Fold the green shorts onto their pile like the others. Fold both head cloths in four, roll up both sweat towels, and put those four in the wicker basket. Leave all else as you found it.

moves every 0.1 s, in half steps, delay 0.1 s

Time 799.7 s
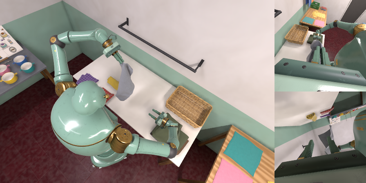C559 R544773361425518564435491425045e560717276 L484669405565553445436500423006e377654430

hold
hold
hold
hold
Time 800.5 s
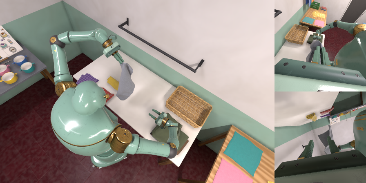C559 R544773361425518564435491425045e560717276 L484669405565553445436500423006e377654430

hold
hold
hold
hold
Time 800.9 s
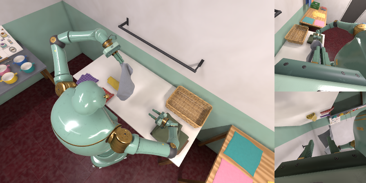C559 R544773361425518564435491425045e560717276 L484669405565553445436500423006e377654430

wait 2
R496498500502500501500
R490498502504500502503 L498496499
R479498505504500504500 L498494499
R470498507506500505500 L500492500
R461496510508500506500 L500492500
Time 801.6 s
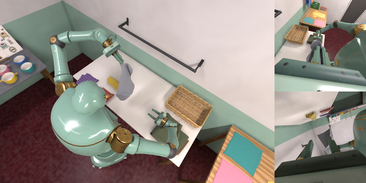C559 R541773362424514564435492425048e560719276 L484668405565553445436500423006e377654430

R456496511511500510500 L499490497
R453496512512500511500 L499488497498500499500
R451496513512500511504 L500488500
R450496515512500511500 L500488500
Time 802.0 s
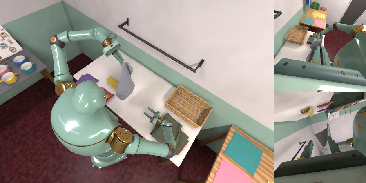C559 R531772365424503565435493424048e557724277 L484666405565553445436499423006e378653430

R452496516512500511500 L498488499501500498500
R452496516511500510500 L498488499
R452494516511500510503 L498488499
R453494519512500511500 L501488498498500499500
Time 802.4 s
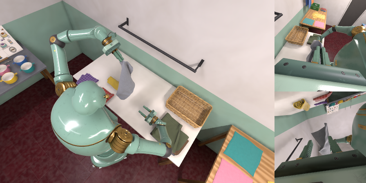C559 R520771369424492564436495423055e554730279 L484664405565552445436500423006e378652430

R454496519512500511500 L501488498
R454496519512500511500 L500488500
R454494519512500511500 L498488499
R453494519512500511500 L498488499499500497500
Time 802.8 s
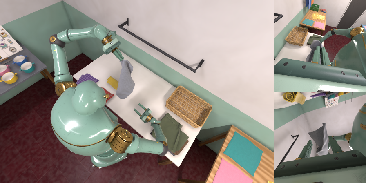C559 R510771373425479563436497423055e550736284 L484661405565552445436500424006e378652430

R453494521512502511503 L500488500
R455494522510502512500 L500488500
R456492520510500512504 L500488500
R456492520512500511500 L499490497
